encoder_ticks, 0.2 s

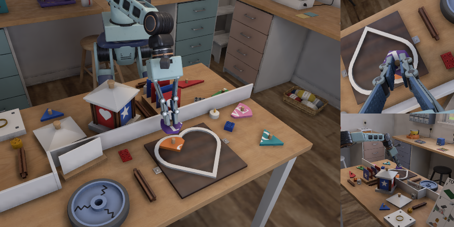R joints 23 70 65 57 107 -55 27, 819 41 137, 49 4 -87, 9 -100 1, 12. Torso joints 330. Base. Camera 1454 -147 674, -75 22 -62, 25 97 4
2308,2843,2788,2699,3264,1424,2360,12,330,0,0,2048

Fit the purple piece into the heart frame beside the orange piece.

2272,2917,2777,2599,3255,1452,2292,0,330,0,0,2048
